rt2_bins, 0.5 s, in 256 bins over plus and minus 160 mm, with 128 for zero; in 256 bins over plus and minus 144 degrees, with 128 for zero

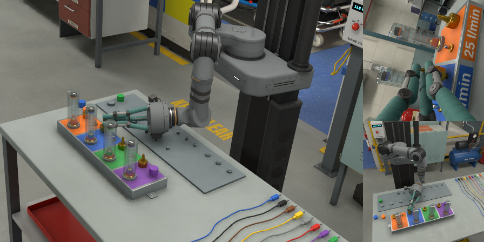R 614 57 81, 93 -35 -7, -34 -79 -51, 11. Base. Camera 1232 1496 990, -46 -74 -50, -87 48 9

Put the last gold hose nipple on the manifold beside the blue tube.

0 128 128 127 128 128 128 160 128 128 128
